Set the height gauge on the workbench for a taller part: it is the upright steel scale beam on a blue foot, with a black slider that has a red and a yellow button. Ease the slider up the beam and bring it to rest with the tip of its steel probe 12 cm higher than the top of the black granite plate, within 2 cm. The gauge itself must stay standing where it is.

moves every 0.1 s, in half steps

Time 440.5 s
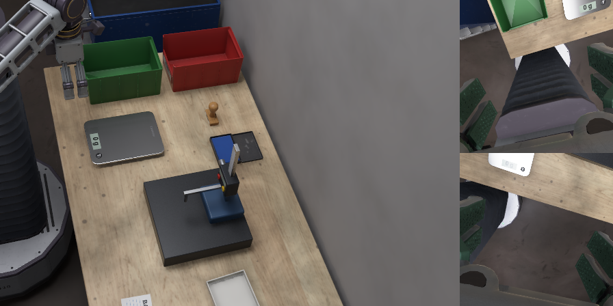C553 R441765497500600499530499405112e379739424 L417775579500600500531500405112e388740672

R497498502 L497498502
R507504503503506498500
R523516501507516495494
R537528501509524492500
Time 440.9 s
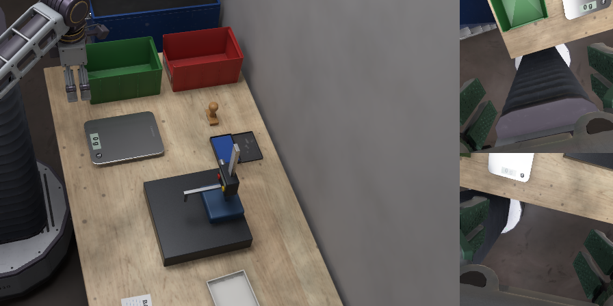C553 R446769497503600503520503402106e380742423 L417775579500600500531500405112e388740672

R549534500512530489496
R553538502514534488500
R554538504515534487497
R554538504515534487500e501518494
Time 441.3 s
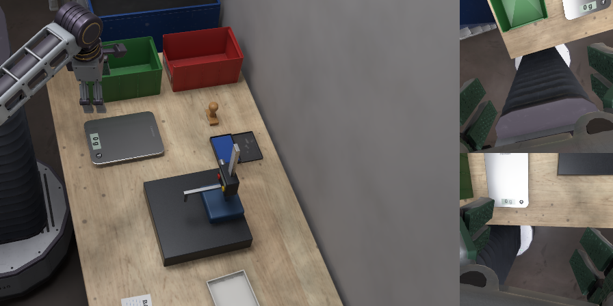C553 R456776497512599511500511401099e382747421 L417775579500600500531500405112e388740672

R554538501514534488497e501510497
R554538501514536488500
R554538501514536488497
R554536501514534485500
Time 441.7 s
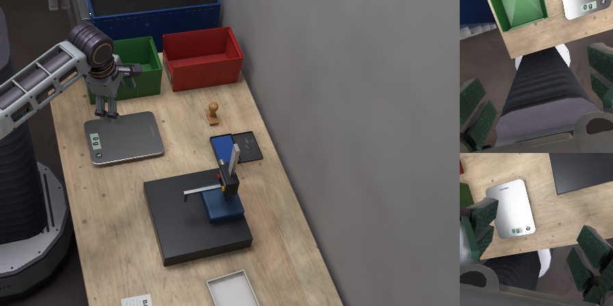C553 R469785497523596517476522406093e382749421 L417775579500600500531500405112e388740672

R554538501514534485496
R553536500514534488500
R553538500514534488497
R554538501515534487500
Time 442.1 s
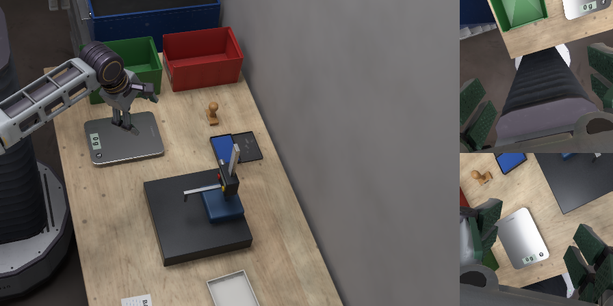C553 R481794497535592519456534417085e384751421 L417775579500600500531500405112e388740672

R554538501515534487497
R555536499514534488500
R555538499514536488497
R555538499515536487500
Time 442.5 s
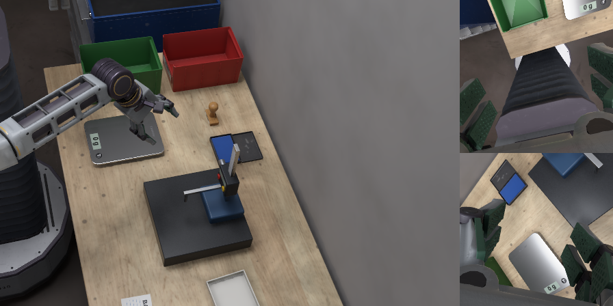C553 R493803496547586518440546435079e388757421 L417775579500600500531500405112e388740672

R553538500515534487491
R554536497514534485500
R554536497513536486500
R554536497514536488500
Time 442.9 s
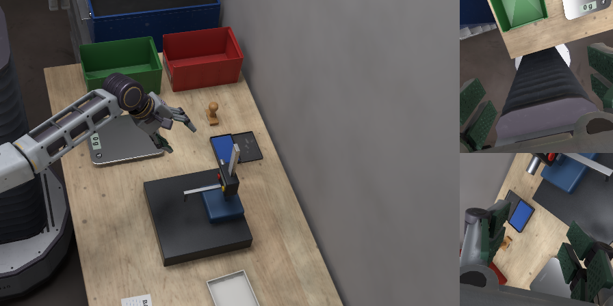C553 R506812496558580513431557456070e395772422 L417775579500600500531500405112e388740672

R554538497514536488500
R547532497512530489500
R535522498510524490500
R519510496504514492500
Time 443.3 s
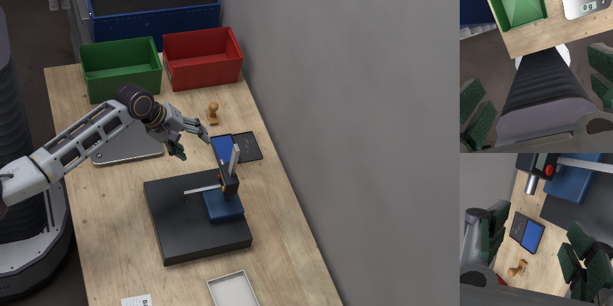C553 R515819494565575508428565476070e400788427 L417775579500600500531500405112e388740672

hold
R497496499499502498500 L496496501
hold
R498498501500500500495
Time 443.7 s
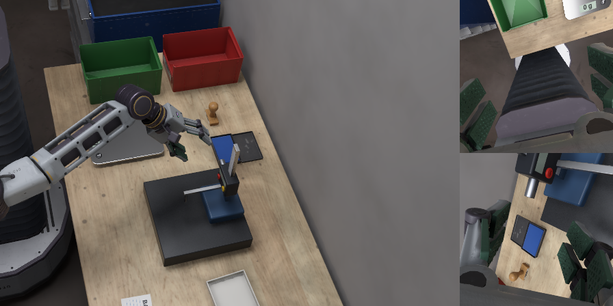C553 R516819494566575506428566476070e400790427 L417774579500600500531500405112e388740672

R507502500502500499500
R518510497504500495488
R531520496504498492500
R541526496506498491491
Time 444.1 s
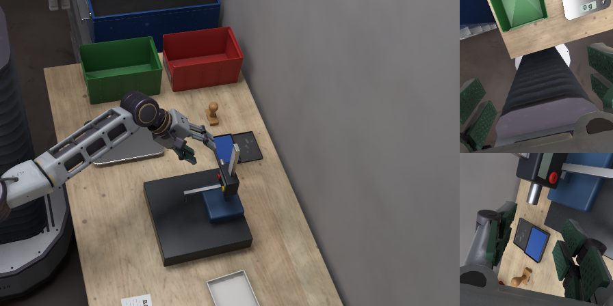C553 R521823493568572509431568478054e401792428 L417775579500600500531500405112e388740672

R547528497508498490500
R548530499506498488492
R543530502505498489500
R537526504505498489497
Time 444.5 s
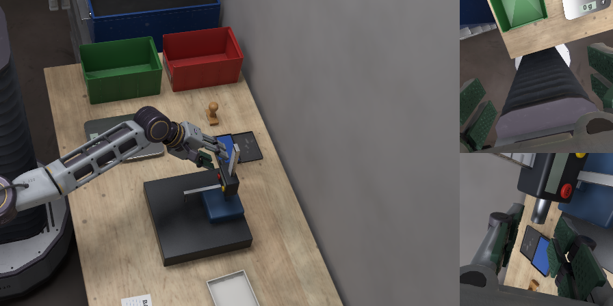C553 R531830493573567513436574480039e403800432 L417775578500600500531500405112e388740672

R529522504504498492500
R521516505503500493500
R511506505
R502500503501500497500
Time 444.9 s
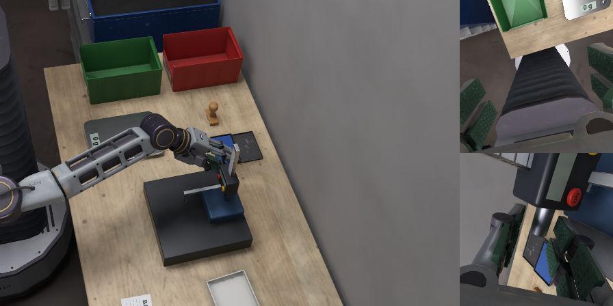C553 R536833494575564515438576481038e405805435 L417775579500600500531500405112e388740672

hold
R496496501500500500469
hold
hold
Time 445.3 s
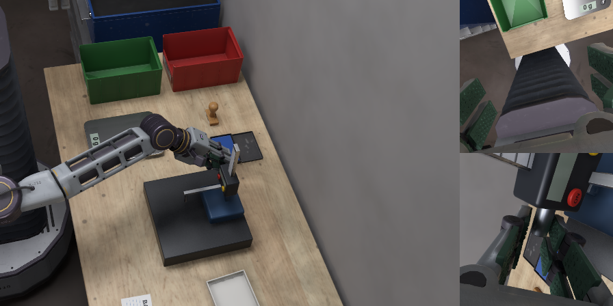C553 R536834494575564515438576481017e405805435 L417775579500600500531500405112e388740672

R498496501
hold
hold
R498488501
R498480501
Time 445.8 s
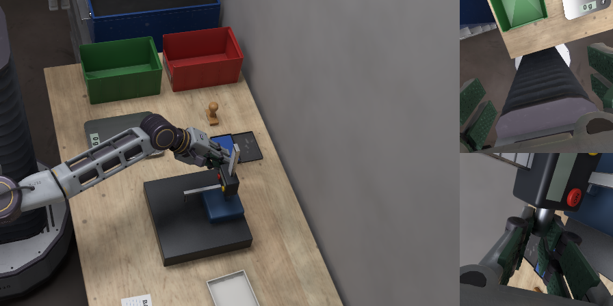C553 R536834494575564515438576481016e405805435 L417775579500600500531500405112e388740672

R498466501
R498454501
R498450501
R498450501
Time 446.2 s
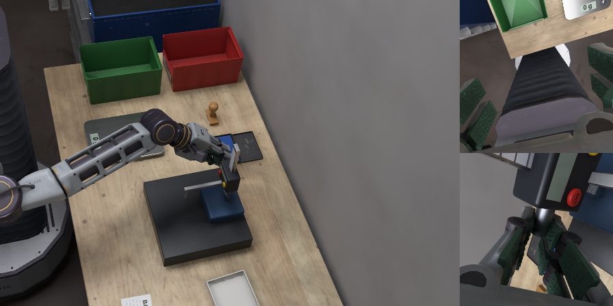C553 R536828494575564515438576481016e406803435 L417775579500600500531500405112e388740672

R498450501
R497452499
R500458500
R500466500
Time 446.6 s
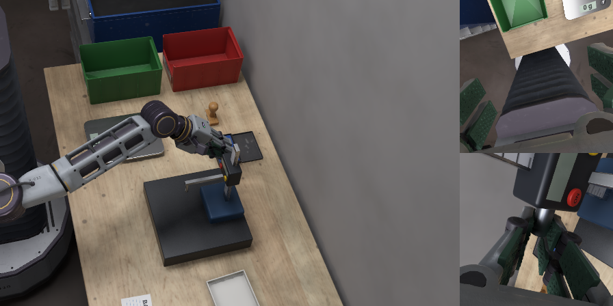C553 R536821494575565515438576481016e407801435 L417775579500600500531500405112e388740672

hold
R497484499
hold
hold
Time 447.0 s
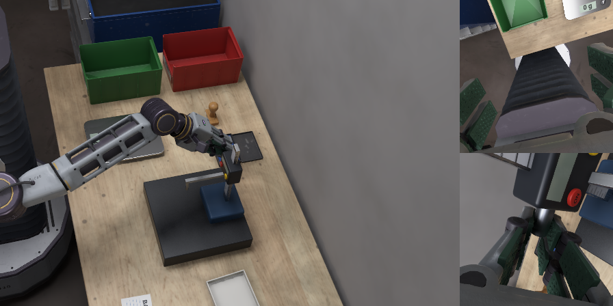C553 R536819494575565515438576481016e407800435 L417775579500600500531500405112e388740672

R496496501500500500500
hold
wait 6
R497496502500500500519
hold
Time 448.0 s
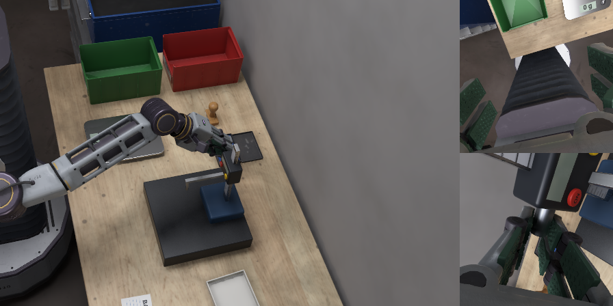C553 R536819494575565515438576481023e407801435 L417775579500600500531500405112e388740672

hold
hold
R496496501500500500534
R487486499
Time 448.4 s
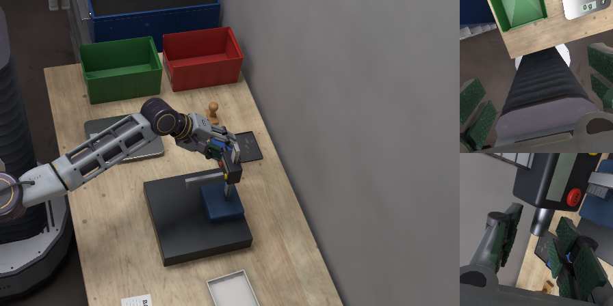C553 R535818494575565515438576481061e407800434 L417775579500600500531500405112e388740672

R475472495498500501500
R457458494497500507500
R441452492496500512500
R432448493496500512500
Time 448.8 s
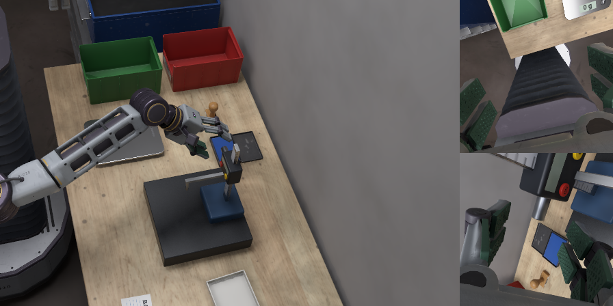C553 R526811492571569513434572480070e404794430 L417775579500600500531500405112e388740672

R429450496495500513500
R437456497496500512500 L497498502
R448466499498500511500
R466478499498500508500
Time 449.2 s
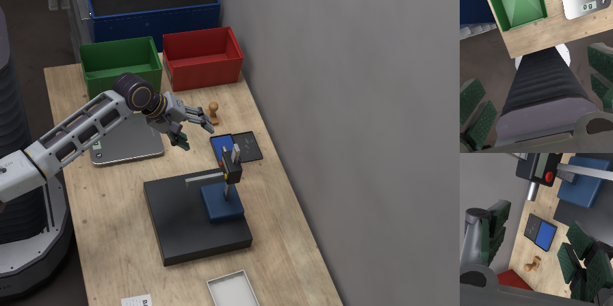C553 R515803492566574512429567478069e399782425 L417775579500600500531500405112e388740672

hold
hold
hold
R496496501
hold
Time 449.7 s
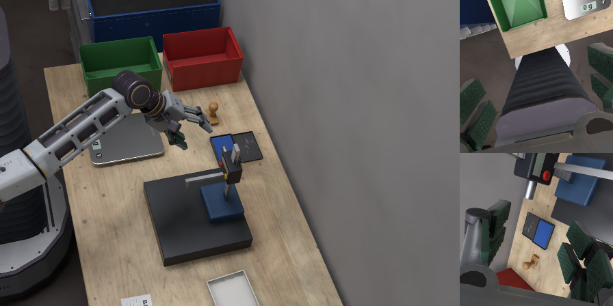C553 R514802492565575512428566478070e399781425 L417775579500600500531500405112e388740672

hold
R491494501
R491492501
hold
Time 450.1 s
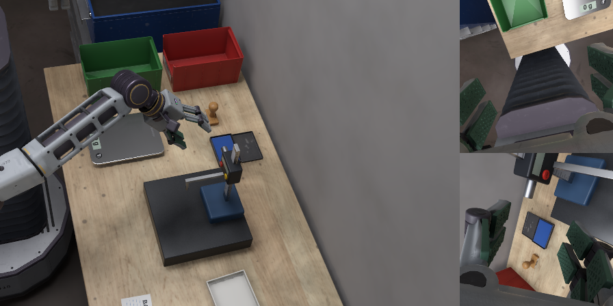C553 R513802492565575512428566478070e398780425 L417775579500600500531500405112e388740672

hold
hold
hold
R496496501
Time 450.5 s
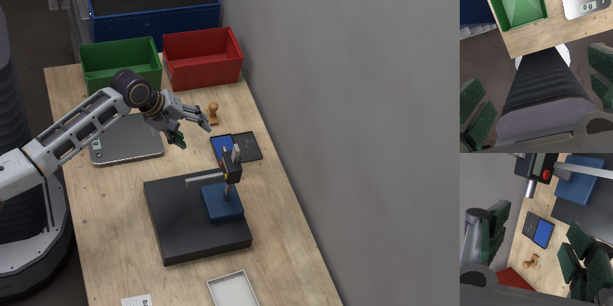C553 R513802492565575512428566478069e398780425 L417775579500600500531500405112e388740672

hold
hold
hold
hold
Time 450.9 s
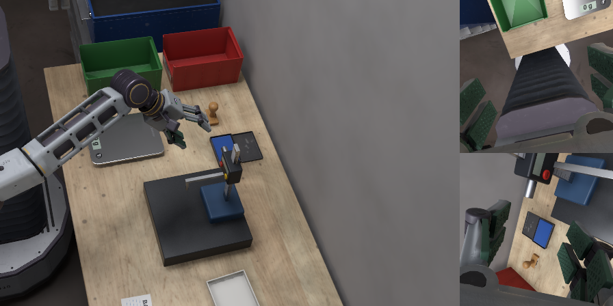C553 R513802492565575512428566478069e398780425 L417775579500600500531500405112e388740672

done
